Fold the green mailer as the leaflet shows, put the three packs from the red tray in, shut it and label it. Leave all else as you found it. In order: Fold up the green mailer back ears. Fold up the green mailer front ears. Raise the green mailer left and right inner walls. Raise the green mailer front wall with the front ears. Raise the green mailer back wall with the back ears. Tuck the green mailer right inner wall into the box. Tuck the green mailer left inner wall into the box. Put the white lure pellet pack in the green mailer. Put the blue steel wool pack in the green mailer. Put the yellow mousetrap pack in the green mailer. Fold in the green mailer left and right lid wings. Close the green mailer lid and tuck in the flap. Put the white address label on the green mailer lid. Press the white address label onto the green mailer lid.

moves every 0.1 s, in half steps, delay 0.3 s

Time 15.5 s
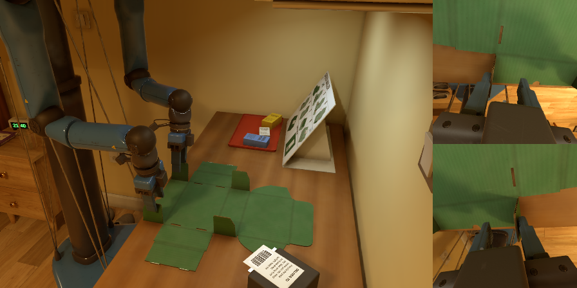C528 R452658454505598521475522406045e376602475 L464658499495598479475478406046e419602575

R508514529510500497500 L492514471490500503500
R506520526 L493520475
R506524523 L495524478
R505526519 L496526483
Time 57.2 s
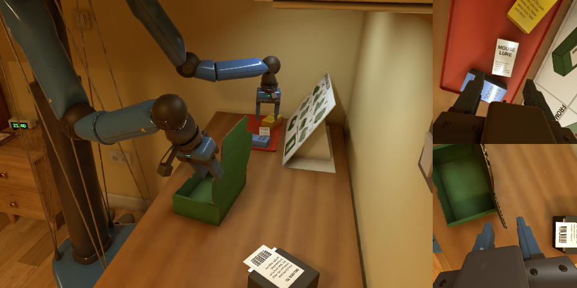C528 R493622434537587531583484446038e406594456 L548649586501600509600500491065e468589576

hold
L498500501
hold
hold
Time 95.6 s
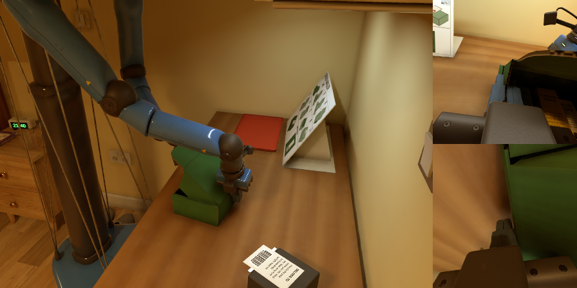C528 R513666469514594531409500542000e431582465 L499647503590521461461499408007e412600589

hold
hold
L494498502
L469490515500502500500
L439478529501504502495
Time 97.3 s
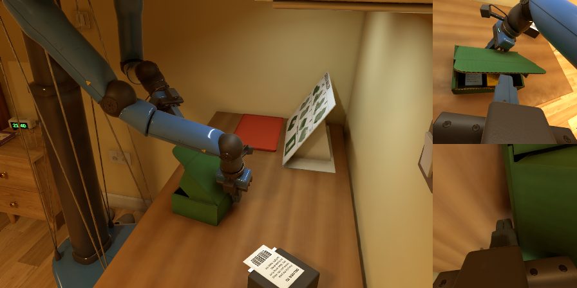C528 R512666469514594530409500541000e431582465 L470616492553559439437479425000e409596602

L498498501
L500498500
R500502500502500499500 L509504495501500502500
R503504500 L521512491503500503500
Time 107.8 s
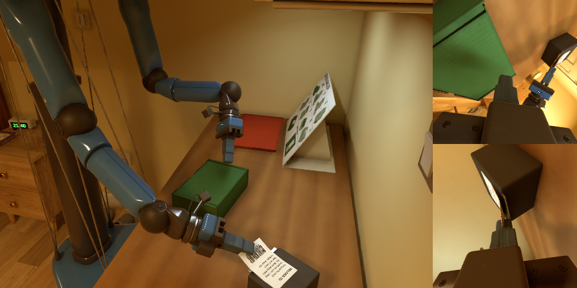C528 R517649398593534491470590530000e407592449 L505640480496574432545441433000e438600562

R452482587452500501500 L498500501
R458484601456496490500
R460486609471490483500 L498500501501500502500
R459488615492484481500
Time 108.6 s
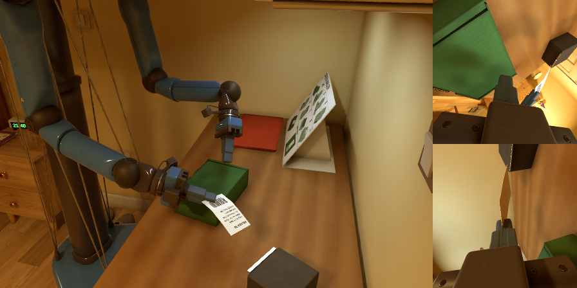C528 R494637432596524487476597500000e372602477 L504640481496574433546442433000e438600562

R467502619513478497500 L498500501
R471504614508480501500
R475506597507484502500
R482506573505488503500
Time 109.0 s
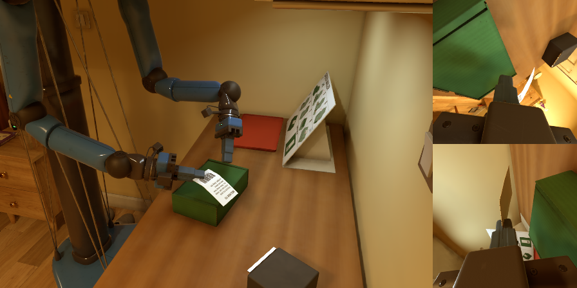C528 R486636458598518505482598509000e359600482 L504640481496574433546442433000e438600562

R488504546504492502500
R495502519
R499502506
hold
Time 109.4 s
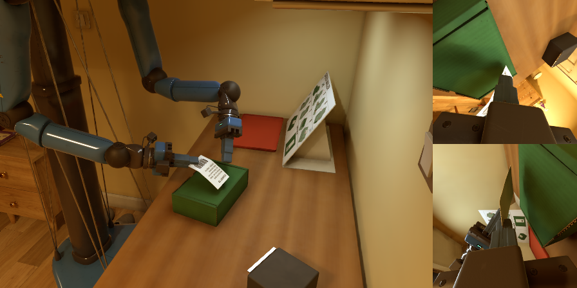C528 R482637477597519516479597511000e351599479 L504640481496574433546442433000e438600562

hold
R502520496
R503540495 L497502497
R502546496500502500500 L488512476
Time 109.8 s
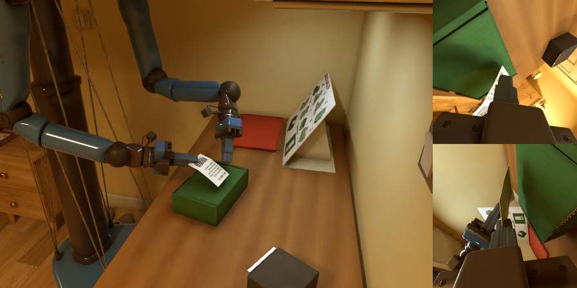C528 R481637478597519517479597512000e350599479 L504640481496574433546442433000e438600562

R499544498 L479522452
R496538501 L476528442
R496530501 L477532446
R497516503 L484530464
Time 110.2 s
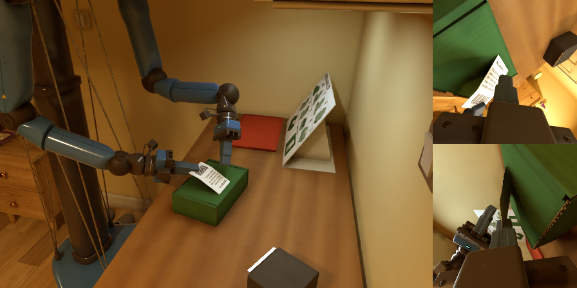C528 R482645477597519516479597512000e353599479 L502642477496574433546442433000e438600562

L492526483
L496526495
L499526498
R500500500 L499516498
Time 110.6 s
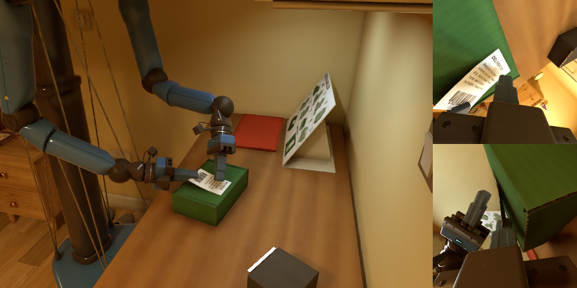C528 R481651478597519516479597512000e355600478 L498649467496574433546442433000e439599558

hold
hold
R500500500500500500512
hold
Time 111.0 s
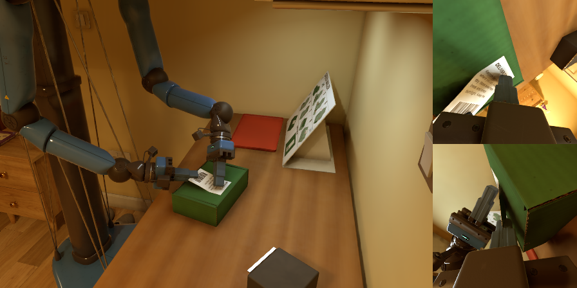C528 R481651478597519516479597511000e356600478 L497653467496574433546441433000e439599557

hold
hold
hold
hold
R487498497
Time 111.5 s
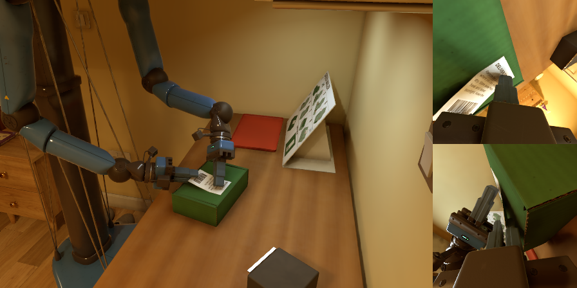C528 R481651478597519516479597511012e356600478 L497653467496574433546441433000e439599557

R468492495
R454486491500500500538
R450482486
R460468473
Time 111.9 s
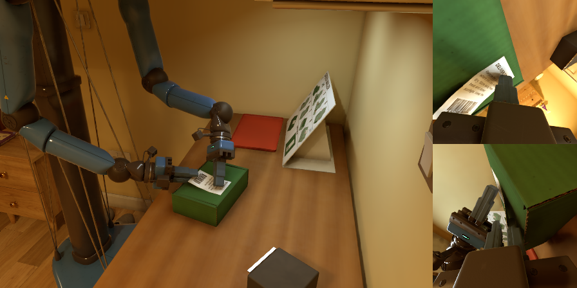C528 R480650478597519516479597511012e354600478 L497653467496574433546441433000e439599557

R475452459
R486450454 L496498501
R491460461 L488488504
R494476477 L476484512
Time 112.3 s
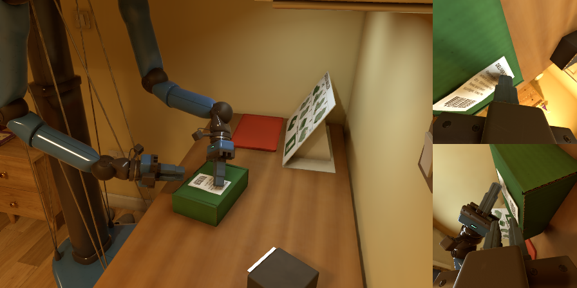C528 R470646474597519516479597511023e345597483 L497653467496574433546441433000e439599557

R498490491 L464490519
L463502517
L474514513
L488516507
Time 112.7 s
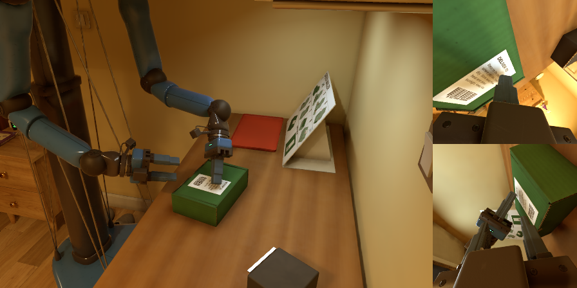C528 R467638466597519516479597511050e345596491 L496651467496574433546442433000e437600559

L497512503
L496500501
L491488505
L478486510
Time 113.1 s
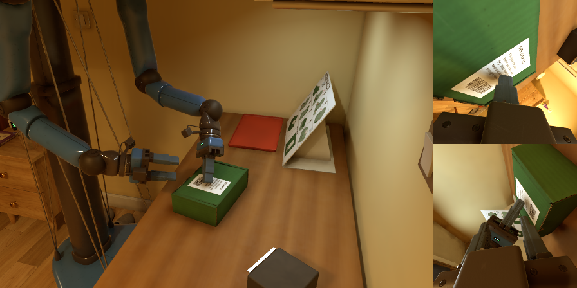C528 R467637466597519516479597511050e345596491 L489652471496574433546442433000e432601563

L464492519
L462502520
L473512511
L487516506
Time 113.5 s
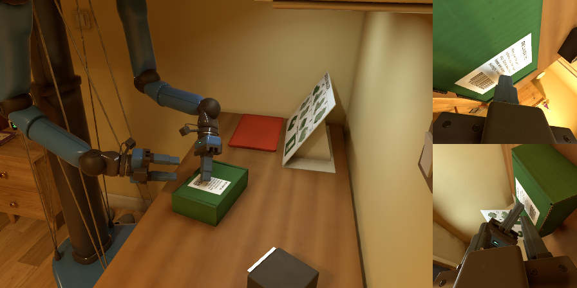C528 R467637466597519516479597511050e345596491 L486651472496574433546442433000e430601565

L494512502
L500506500
hold
L500490500
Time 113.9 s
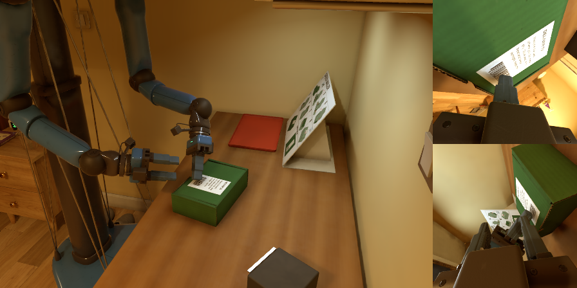C528 R467637466597519516479597511050e345596491 L480653475496574433546441433000e425602569

L501466502
L511448520500500500540
L526446548500500500540
L534452568500500500540
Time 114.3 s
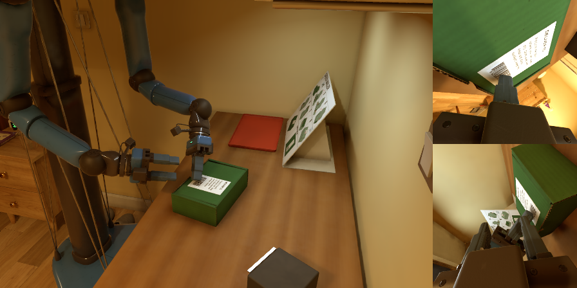C528 R467637466597519516479597511050e345596491 L480653475496574433546442433000e425602569

L537458578500500500540
L535464572500502500540
L530472556500502500530
L520482535
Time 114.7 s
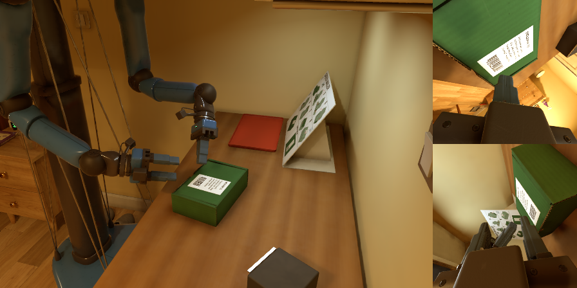C528 R467637466597519516479597511050e345596491 L485641484496574433546441433006e423602571

L508492514
hold
L500500500
hold
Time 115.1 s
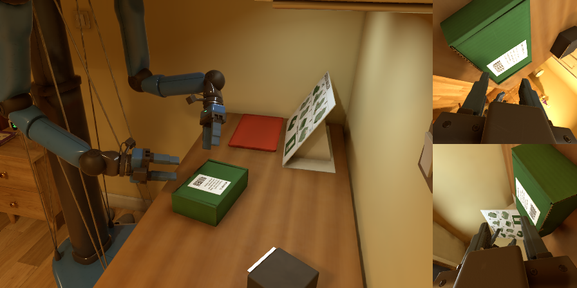C528 R467637466597519516479597511050e345596491 L491635496496574432545441433051e423602572

R500482500500500500540 L502488506500500500540
R500452500500500500540 L508466517500500500540
R499438498500500500540 L512454521500498500540
R499442498500500500540 L509458518500500500538
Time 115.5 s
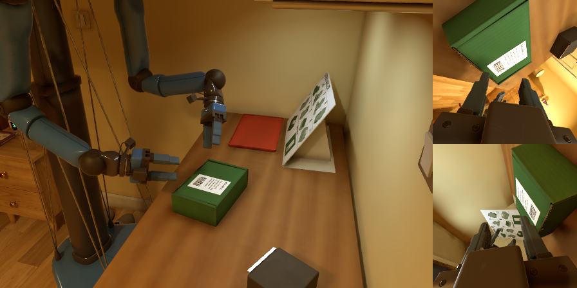C528 R467637466597519516479597511050e345596491 L491635497495574433545441433051e423602572

R500458500500500500531 L504470512
R501480502
hold
L502500499
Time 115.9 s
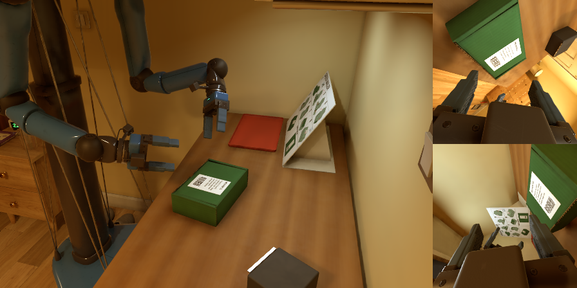C528 R467624466597519516479597511084e342594493 L494626502496574433545441433092e425602571

hold
hold
hold
hold
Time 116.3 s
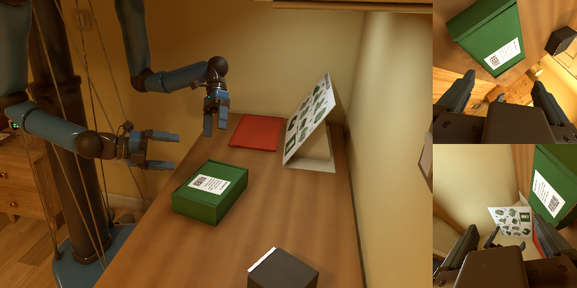C528 R467623466597519516479597511090e342594493 L494625502495574433545441433094e425602571

hold
hold
hold
hold
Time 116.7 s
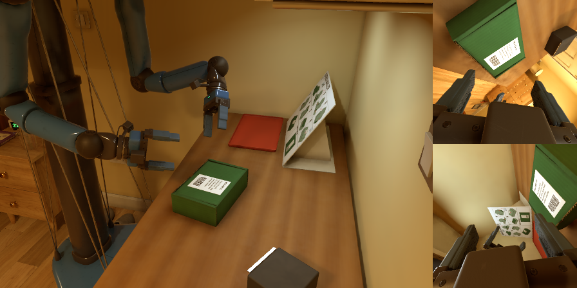C528 R467623466597519516479597511094e342594493 L494625502495574433545441433094e425602571

hold
hold
hold
hold
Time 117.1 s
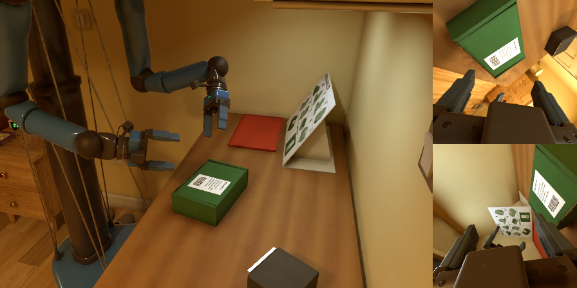C528 R467623466597519516479597511094e342594493 L494625502495574433545441433094e425602571

done
